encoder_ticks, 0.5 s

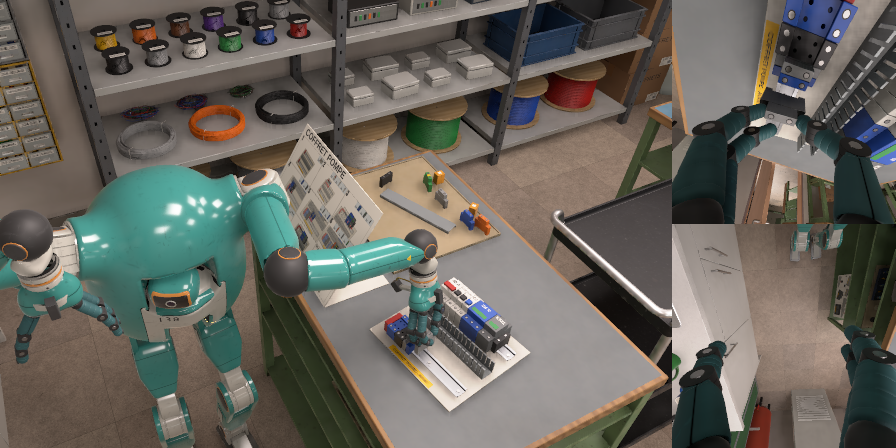R joints 140 78 -73 99 128 -116 -28, 377 -225 385, 0 0 -100, 0 100 0, 126, tips 0 -75 146, 12 74 147, -12 74 147. L joints 125 9 114 113 98 79 18, 452 471 92, 30 4 -95, -41 91 -9, 25, tips 0 22 145, 12 -26 147, -12 -15 145. Torso joints 438. Base. Camera 1123 -131 1215, -66 35 -67, 45 89 2
3645,2932,1215,3170,3510,728,1731,126,0,-75,146,12,74,147,-12,74,147,3469,2156,3348,3334,3167,2952,2250,25,0,22,145,12,-26,147,-12,-15,145,438,0,0,2048

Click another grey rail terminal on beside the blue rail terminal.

3645,2932,1215,3170,3510,729,1731,126,0,-75,146,12,74,147,-12,74,147,3454,2154,3362,3337,3188,2944,2241,10,0,12,142,12,-13,144,-12,-15,145,438,0,0,2048
